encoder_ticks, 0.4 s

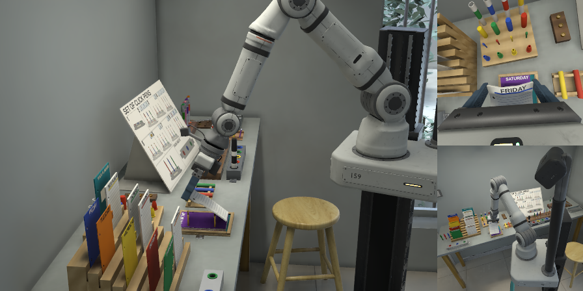R joints 53 40 117 0 -5 19, 407 -452 886, 29 -38 -88, -92 -36 -15, 95. Torso joints 554. Base. Camera 1723 303 1531, -85 -43 -32, -45 89 0
2646,2499,3383,2047,1988,2259,95,554,0,0,2048

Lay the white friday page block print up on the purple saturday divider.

2655,2532,3290,1991,2201,2432,94,554,0,0,2048
